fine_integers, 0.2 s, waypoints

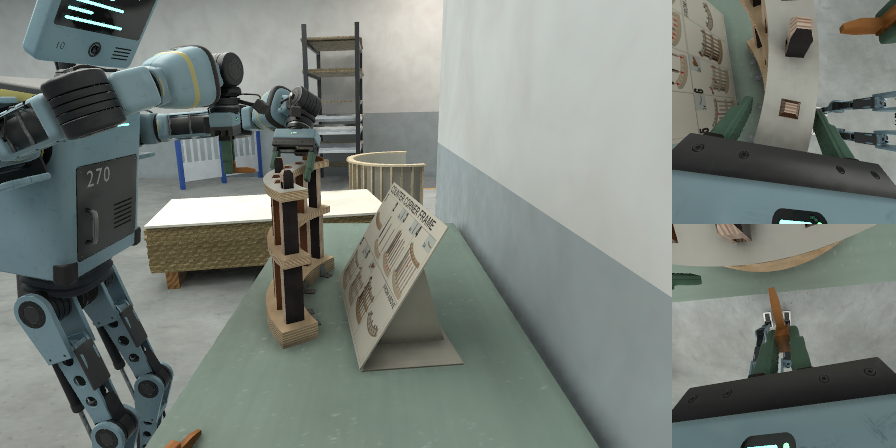R 450 -113 331, -1 0 -100, 14 -99 0, 15. L 567 -11 295, -12 -56 -82, -98 19 1, 80. Base. Camera 778 -1067 471, -9 96 -27, 100 9 -2
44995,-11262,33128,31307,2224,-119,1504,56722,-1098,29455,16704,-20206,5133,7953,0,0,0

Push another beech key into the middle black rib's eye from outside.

46285,-8659,34628,31440,447,-13,17,56716,-1133,29607,16709,-20209,5151,7953,-1,-7,1
